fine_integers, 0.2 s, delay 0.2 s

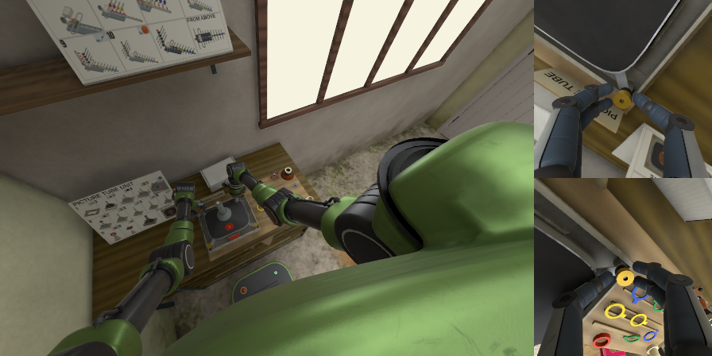R 579 -94 882, 17 -16 -97, 72 -65 23, 27, tips 0 -22 146, 12 22 147, -12 21 146. L 580 153 881, 11 -21 -97, -43 87 -23, 27, tips 0 23 145, 12 -22 147, -12 -21 146. Base. Camera 97 -30 1820, 47 -23 -85, -43 -90 0
57939,-9446,88150,26708,11871,1413,2674,0,-2248,14556,1151,2159,14701,-1151,2112,14632,58040,15283,88115,-7035,29827,-3486,2741,0,2295,14517,1151,-2174,14674,-1152,-2138,14640,0,0,0

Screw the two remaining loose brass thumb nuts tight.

57830,-9608,88165,18579,23394,2647,2690,0,-2240,14563,1151,2147,14706,-1152,2158,14634,57909,15183,88138,-19487,22541,-2555,2750,0,2302,14513,1152,-2186,14669,-1151,-2149,14635,11,-6,-3
